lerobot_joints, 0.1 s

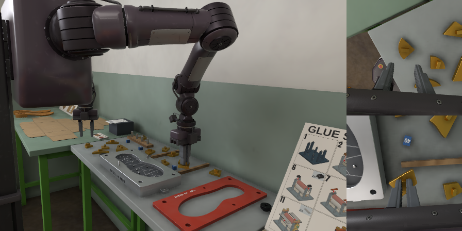R joints 98 25 -125 97 -57 3 70, 460 -120 63, 0 0 -100, 100 1 0, 7. L joints 37 99 -69 127 -60 -12 -2, 274 391 73, 0 -1 -100, 88 -48 0, 38. Torso joints 823. Base. Camera -118 -775 399, 61 77 -19, 79 -61 3
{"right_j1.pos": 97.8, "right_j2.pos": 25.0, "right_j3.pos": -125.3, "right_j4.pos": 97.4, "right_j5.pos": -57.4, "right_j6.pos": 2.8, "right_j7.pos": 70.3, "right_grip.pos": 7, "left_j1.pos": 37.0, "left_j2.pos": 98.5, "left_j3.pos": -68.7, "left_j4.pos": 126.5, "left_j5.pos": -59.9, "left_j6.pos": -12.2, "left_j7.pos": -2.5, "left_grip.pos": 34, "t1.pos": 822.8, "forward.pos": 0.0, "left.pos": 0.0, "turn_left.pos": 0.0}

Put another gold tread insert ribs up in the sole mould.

{"right_j1.pos": 100.0, "right_j2.pos": 19.9, "right_j3.pos": -124.7, "right_j4.pos": 102.6, "right_j5.pos": -57.2, "right_j6.pos": 2.7, "right_j7.pos": 66.4, "right_grip.pos": 0, "left_j1.pos": 36.8, "left_j2.pos": 98.5, "left_j3.pos": -69.0, "left_j4.pos": 126.5, "left_j5.pos": -59.6, "left_j6.pos": -12.3, "left_j7.pos": -2.6, "left_grip.pos": 34, "t1.pos": 825.0, "forward.pos": -0.2, "left.pos": 0.1, "turn_left.pos": 0.0}
